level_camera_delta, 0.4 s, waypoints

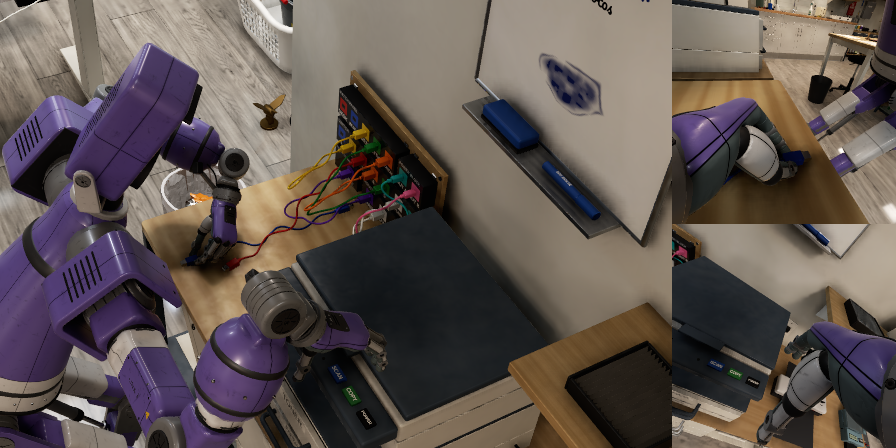R 54 1216 917, 0 100 0, 92 0 38, 96, tips 15 -12 123, 21 106 124, 4 106 125, -13 107 122. L -234 1662 1534, -57 77 -29, -46 0 89, 3, tips 17 -33 124, 16 -57 125, 6 -44 72, -10 -40 63. Base. Camera 1675, 3 71 70, 100 -4 0

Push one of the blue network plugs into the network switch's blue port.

R500500500 L500501500500500500497t502470487i505529486m500500496r500499495 B500500500
